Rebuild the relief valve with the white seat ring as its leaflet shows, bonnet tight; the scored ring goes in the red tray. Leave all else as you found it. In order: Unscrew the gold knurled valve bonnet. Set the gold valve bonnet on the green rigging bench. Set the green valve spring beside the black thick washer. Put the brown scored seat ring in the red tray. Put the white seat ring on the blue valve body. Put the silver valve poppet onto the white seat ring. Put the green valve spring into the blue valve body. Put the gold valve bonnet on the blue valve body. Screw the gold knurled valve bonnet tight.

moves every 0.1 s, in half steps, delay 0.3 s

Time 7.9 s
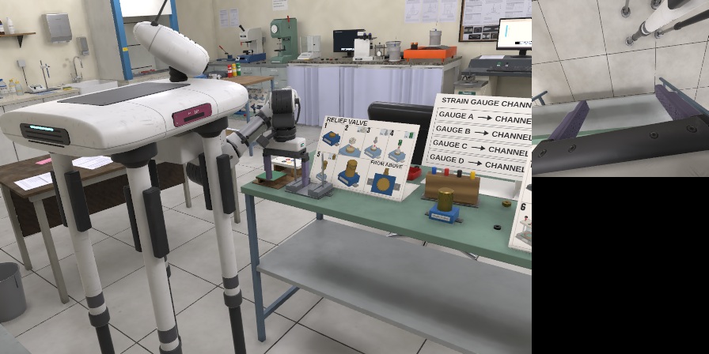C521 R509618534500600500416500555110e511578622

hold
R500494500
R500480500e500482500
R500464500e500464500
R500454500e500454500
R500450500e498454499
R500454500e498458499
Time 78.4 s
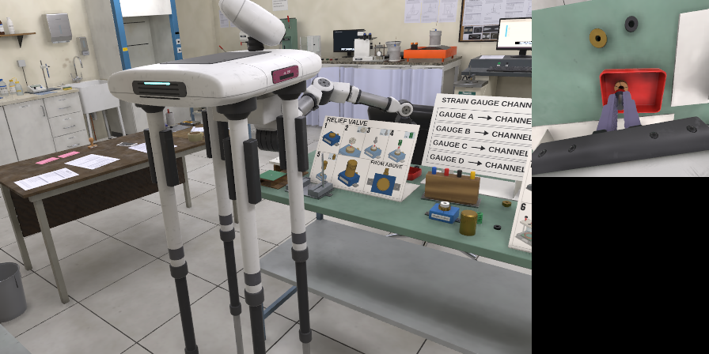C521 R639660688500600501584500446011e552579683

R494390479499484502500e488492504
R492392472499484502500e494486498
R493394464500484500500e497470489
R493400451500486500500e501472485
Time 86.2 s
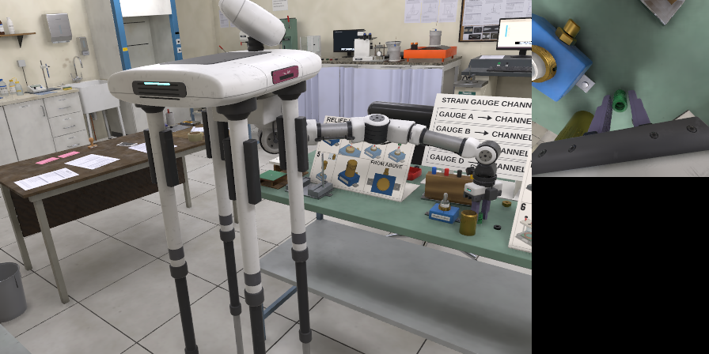C521 R668674566500600500595500531021e592603613

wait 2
R500474500
R497446501
R492420504
R487410508
R477410511
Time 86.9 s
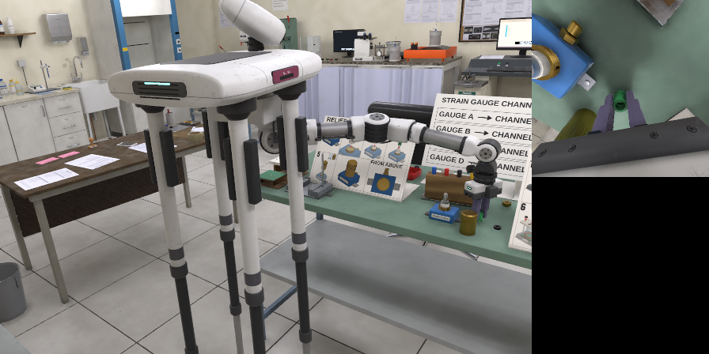C521 R668671565500600500595500531020e592602613

R465420518
R449442525
R439468532
R431490536
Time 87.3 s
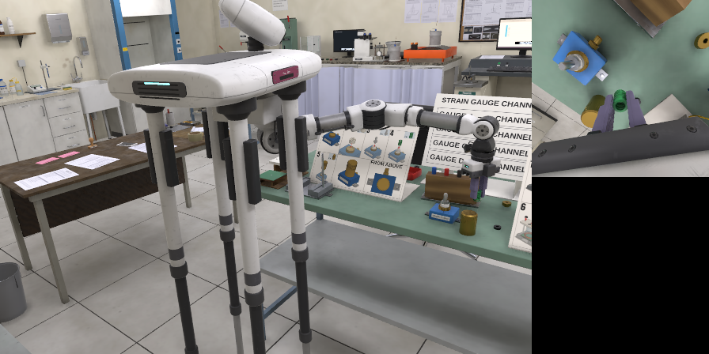C521 R665654567500600500595500531020e591592619

R429502535
R442514527
R465522518
R484516509
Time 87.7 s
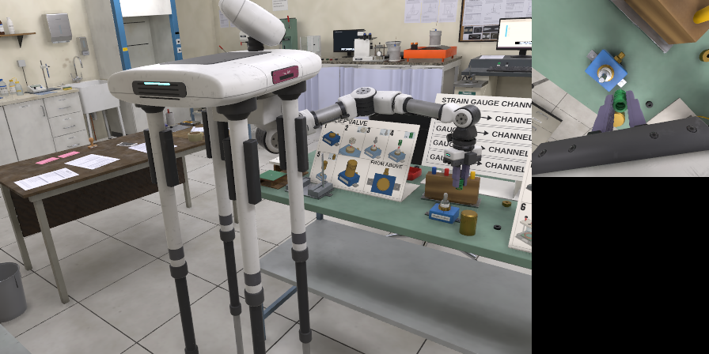C521 R650646575500600500595499531020e586583635

R495506503498500499500
hold
R500500500
R500502500
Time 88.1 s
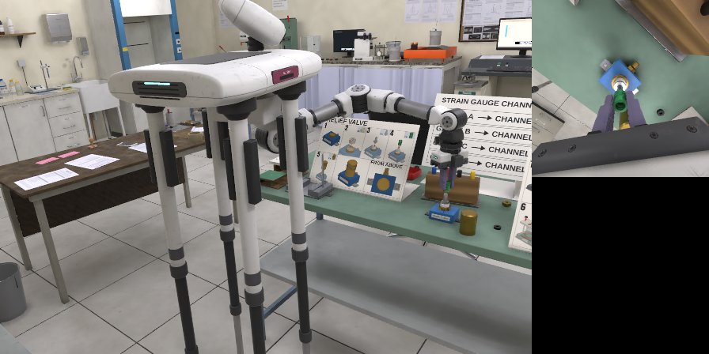C521 R643649578500600500595500531020e583582644

R500508500
R499512502
R499514502
R500516500
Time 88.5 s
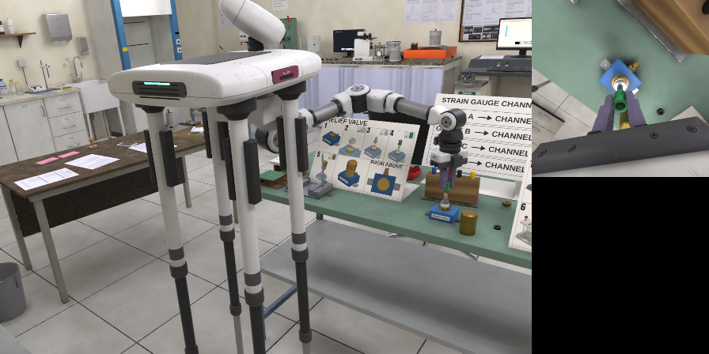C521 R643649578500600499595500531020e583582645

R500520500
R500524500
R500522500
R500518500
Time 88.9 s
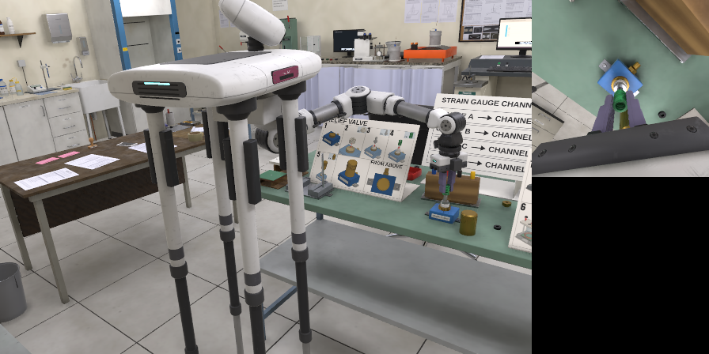C521 R643653578500600500595500531020e583583645

R500514500
R500510500
R500506500
hold
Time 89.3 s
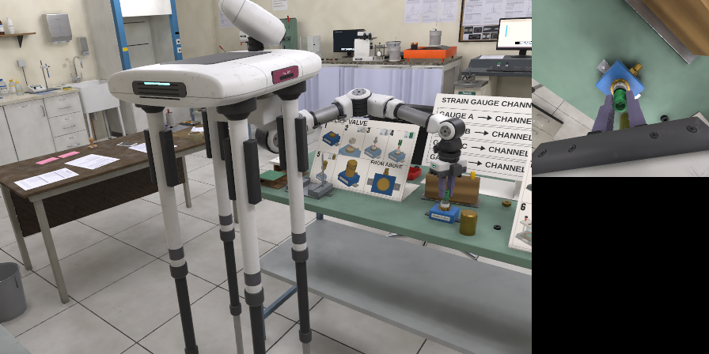C521 R643657578500600499595500531020e584586645

hold
R500500500502500501516
hold
hold
hold
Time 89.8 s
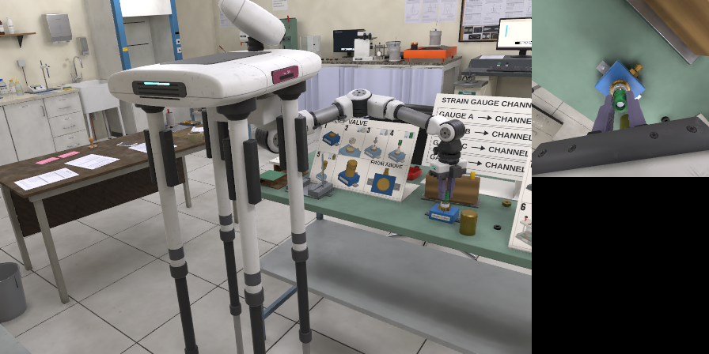C521 R643658578500600500595500531020e584586645

hold
hold
R500496500
R500474500
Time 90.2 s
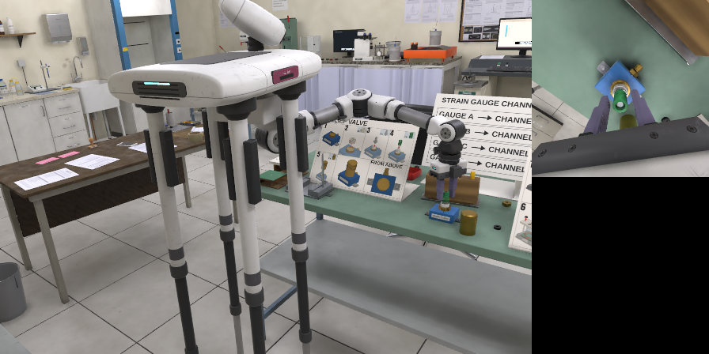C521 R643658578500600500595500531036e584586645

R501450496500500500530
R504448482
R511462461
R520478433
R528492410
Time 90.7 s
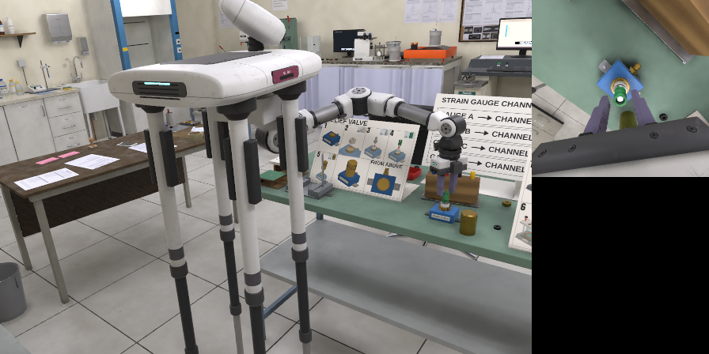C521 R643653578500600500595500531036e583583645

R529508402
R525524412
R517540438
R511548468
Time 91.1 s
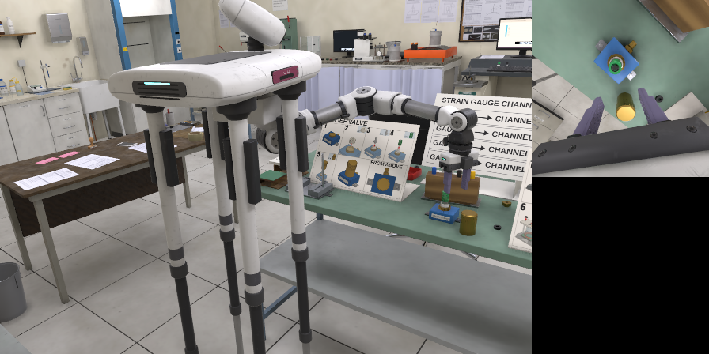C521 R647647567500600500595500531058e587583632

R506532487
R501512496
hold
hold
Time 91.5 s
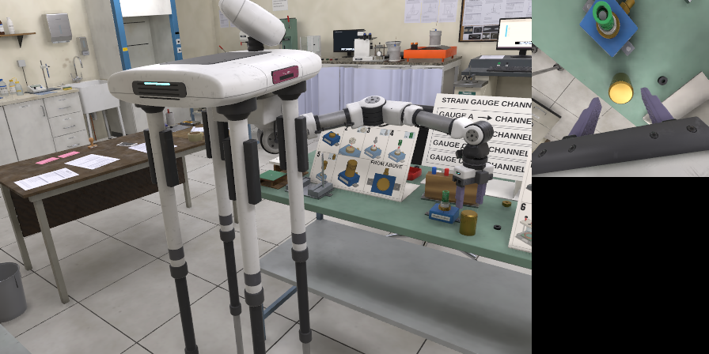C521 R651655551500600501595500531066e590589617

R500520500
R500538500
R500546500
R500544500
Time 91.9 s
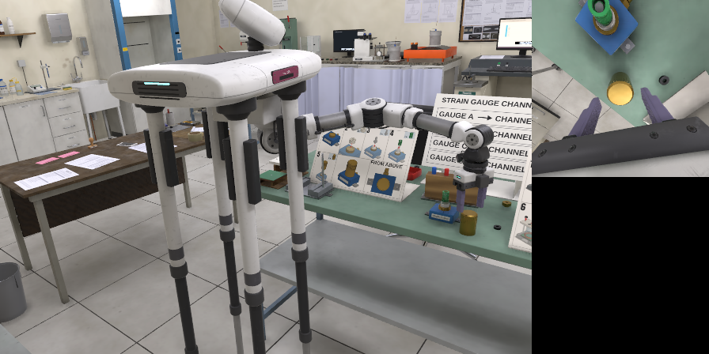C521 R651656550500600500595500531066e591590616

R500534500
R500522500
hold
hold
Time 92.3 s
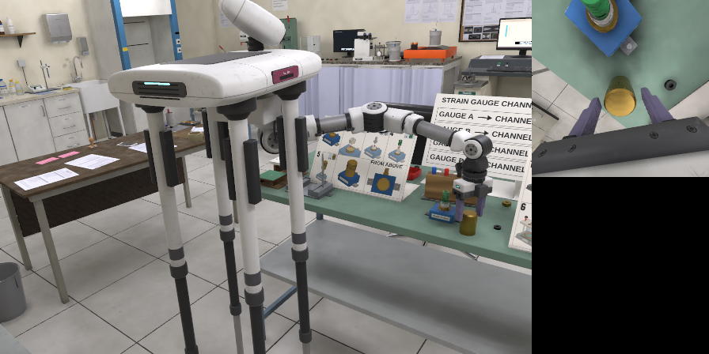C521 R651665550500600500595500531066e591594616

R500500500500498500473
hold
R500500500500500500500
hold
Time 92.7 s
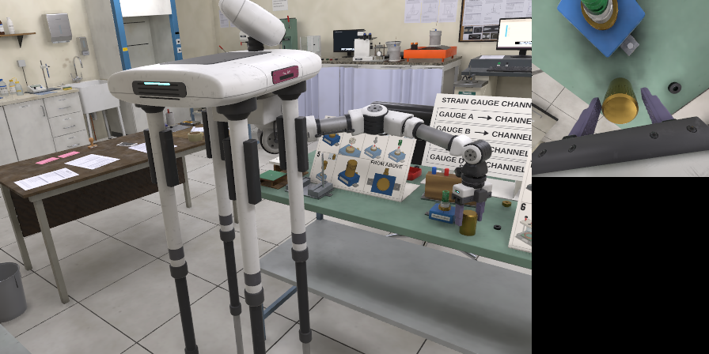C521 R651668550500600500595500531066e591596616

hold
hold
hold
hold
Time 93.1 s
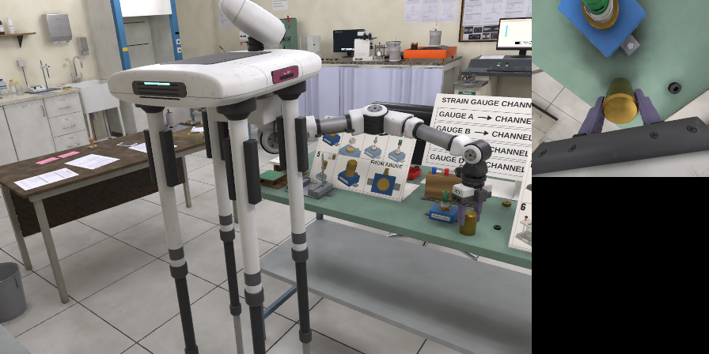C521 R651668550500600500595500532048e591596616

R500474500
R499446502
R498418506
R496404513
R494402525
R488414536
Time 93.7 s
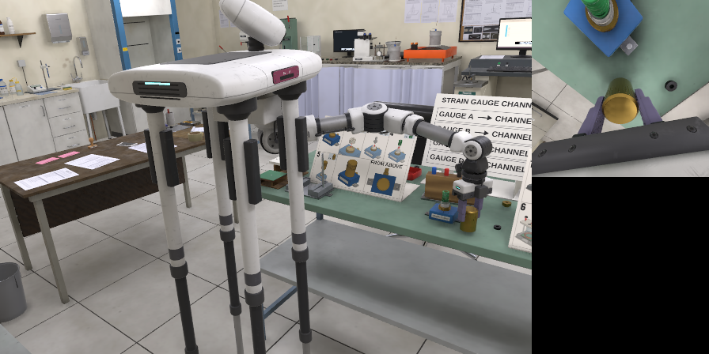C521 R651663550500600500595500532048e591593617

R484438554
R480460567
R478482579500498500500
R477498581
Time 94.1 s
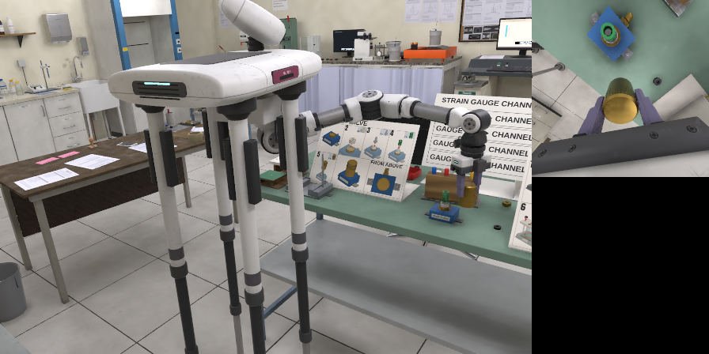C521 R650645554500600500595500532048e589582622

R482510568
R487516546
R492512523
R497502508
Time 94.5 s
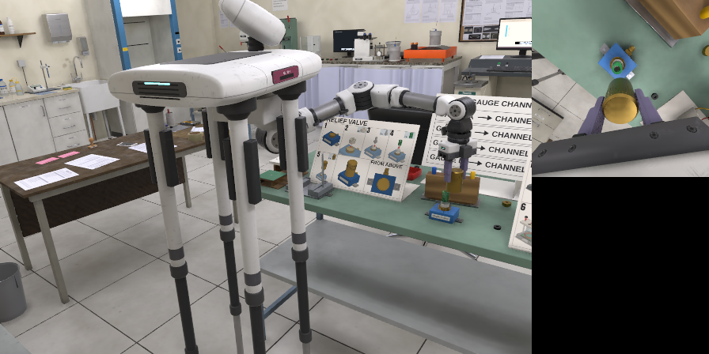C521 R645639572501600500595499532048e584577638

hold
hold
R500528500500498500500
R500558500500496500500
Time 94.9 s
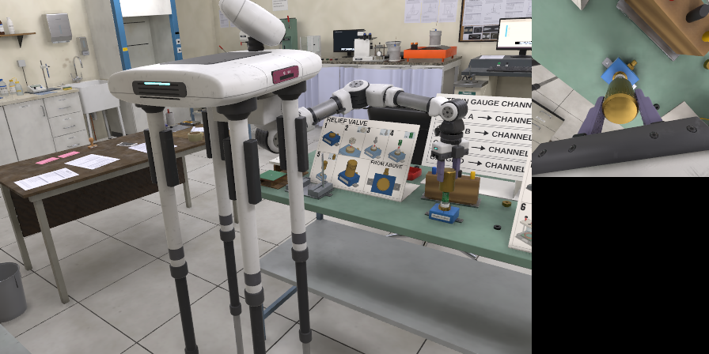C521 R643641578500600500595500532048e582578644

R500566500500494500500
R500554500500494500500
R500534500500494500500
R498520499498494499500
